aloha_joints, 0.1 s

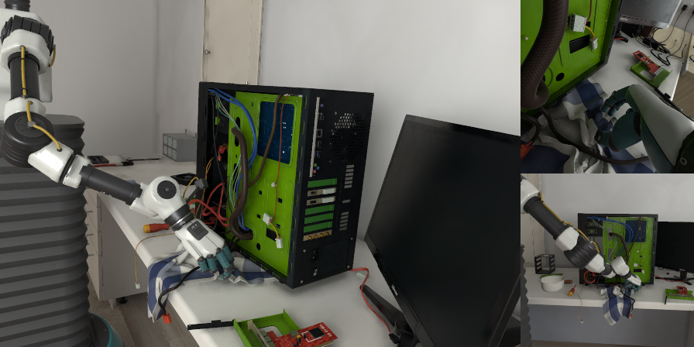R joints -11 47 72 14 -33 89, 368 -638 761, 35 13 -93, 33 -94 0, 35, tips 15 22 124, 24 72 126, 6 72 125, -10 41 66, -22 39 60. Torso joints 383. Camera -17 -1414 1188, 52 83 -21, 85 -52 6
[-0.198, 0.819, 1.250, 0.247, -0.578, 1.561, 0.36, 0.015, 0.022, 0.124, 0.024, 0.072, 0.126, 0.006, 0.072, 0.125, -0.010, 0.041, 0.066, -0.022, 0.039, 0.060, 0.383]

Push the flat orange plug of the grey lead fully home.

[-0.198, 0.819, 1.250, 0.247, -0.577, 1.561, 0.36, 0.015, 0.022, 0.124, 0.024, 0.072, 0.126, 0.006, 0.072, 0.125, -0.010, 0.041, 0.065, -0.021, 0.039, 0.059, 0.383]
